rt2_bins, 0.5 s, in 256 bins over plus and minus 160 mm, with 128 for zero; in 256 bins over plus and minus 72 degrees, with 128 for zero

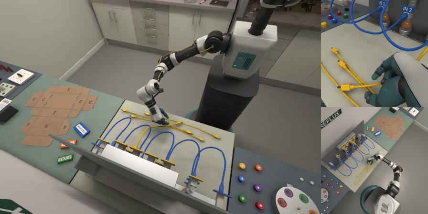R 437 -320 889, -24 53 -81, 91 42 0, 15, tips 15 26 124, 15 68 125, 6 43 74, -10 40 66, -21 39 60. Base. Camera 859 -163 1679, -52 -24 -82, -37 93 -4

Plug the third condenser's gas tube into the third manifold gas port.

0 119 141 122 134 113 140 216 128 128 128 128 128 128 128 128 128 128 128 128 128 128 128 128 128 128
